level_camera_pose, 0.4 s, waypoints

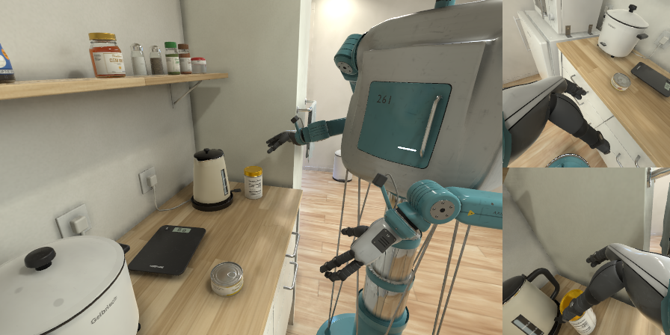R 70 304 1017, -85 52 4, 5 -1 100, 96, tips 15 -12 123, 21 106 124, 4 106 125. L 191 398 481, -42 65 63, 58 -34 74, 96, tips 15 12 123, 21 -106 124, 4 -106 125. Camera 533, -1 36 93, 100 2 0
R518576504415552504505499600096t500500500i500500500m500500500 L548600370458565563558466574096t500500500i500500500m500500500

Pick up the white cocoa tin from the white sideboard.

R518600504 L548623370458565563558466574096
